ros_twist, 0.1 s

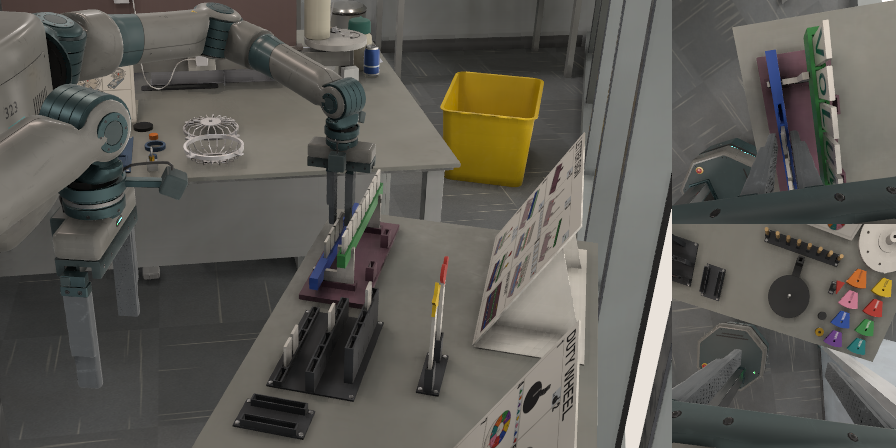R 362 -381 333, 0 0 -100, 0 -100 0, 128. L 557 445 80, 0 1 -100, 99 -17 0, 21. Base. Camera 682 -1197 921, -7 88 -46, 100 9 2

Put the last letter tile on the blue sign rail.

right_twist: {linear: {x: 0.000, y: 0.000, z: 0.000}, angular: {x: 0.00, y: 0.00, z: 0.00}}
right_gripper: {position: 0.128}
left_twist: {linear: {x: 0.001, y: -0.019, z: 0.209}, angular: {x: 0.00, y: 0.00, z: 0.00}}
left_gripper: {position: 0.021}
cmd_vel: {linear: {x: 0.000, y: 0.000}, angular: {z: 0.00}}
